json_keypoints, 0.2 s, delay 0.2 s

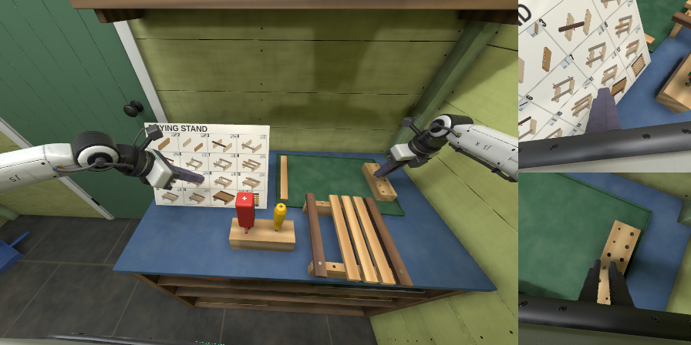R 665 -425 879, 29 8 -95, 23 -97 -1, 16. L 510 232 952, 48 -41 -77, -65 -76 0, 0. Base. Head 5 45. Camera 152 7 1356, 70 6 -71, 9 -100 0
{"right": {"points": [629.7, -434.3, 993.1, 660.7, -407.5, 878.8, 669.0, -442.5, 878.6]}, "left": {"points": [452.2, 281.8, 1044.5, 503.4, 224.6, 951.7, 516.5, 239.8, 951.7]}, "base": [0.0, 0.0, 0.000], "head": [0.088, 0.785]}

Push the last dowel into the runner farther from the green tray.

{"right": {"points": [629.0, -434.1, 984.7, 660.6, -407.9, 870.5, 668.9, -443.0, 870.4]}, "left": {"points": [451.9, 281.8, 1044.5, 503.1, 224.5, 951.8, 516.2, 239.7, 951.8]}}
